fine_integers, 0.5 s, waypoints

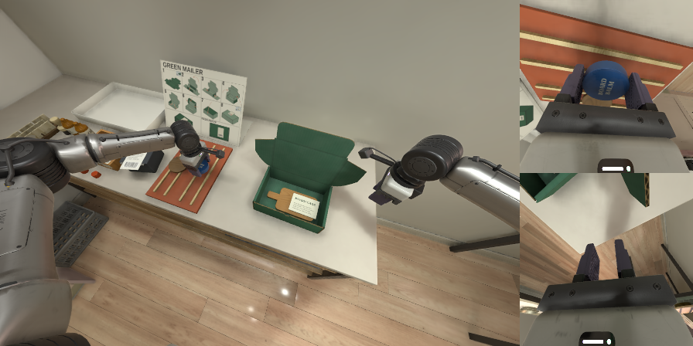R 532 -239 1021, 0 0 -100, 94 -35 0, 28. L 525 368 899, 1 0 -100, -100 1 -1, 64. Base. Head 18 58. Camera 225 21 1474, 50 16 -85, 31 -95 0
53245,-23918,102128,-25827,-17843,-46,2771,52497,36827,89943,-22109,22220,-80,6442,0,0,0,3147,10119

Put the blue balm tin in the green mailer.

53248,-23952,102161,-25831,-17844,-43,2771,52400,27732,93342,-21973,22337,-67,5866,-1,-11,0,3150,10119
